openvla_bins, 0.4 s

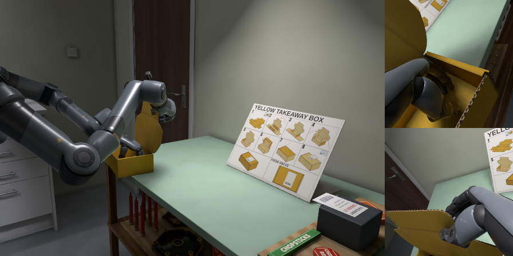R -139 -61 1200, -51 35 79, 85 8 51, 16, tips 16 30 123, 25 64 124, 6 61 125, -14 60 121. L -250 160 1214, -4 98 22, -100 -4 -3, 25, tips 17 -26 123, 25 -66 124, 6 -67 124, -15 -69 121. Base. Camera 1261, 2 -97 -23

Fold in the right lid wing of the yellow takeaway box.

126 128 132 128 129 128 9 128 132 128 128 124 128 128 123 128 129 123 128 128 128 128 128 128 128 90 128 128 128 128 126 128 128 127 128 128 128 128 128 128 128
